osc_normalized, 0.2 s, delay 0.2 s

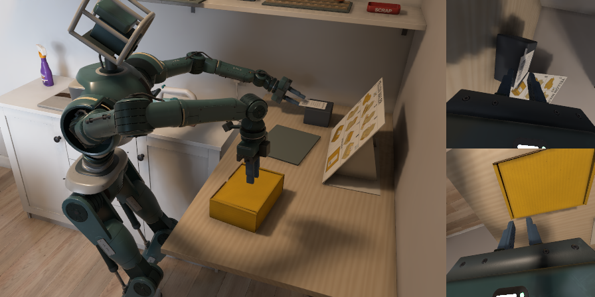R 534 -251 1082, 7 -2 -100, 28 96 0, 24. L 667 519 998, 92 -18 -35, 35 -6 94, 30. Base. Camera 600 -1202 1726, -14 85 -51, 98 17 3

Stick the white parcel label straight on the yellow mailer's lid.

[0.000, 0.000, 0.000, 0.000, 0.000, 0.000, 0.56, 0.003, 0.000, 0.003, 0.000, 0.000, 0.000, 0.97, 0.000, 0.000, 0.000]
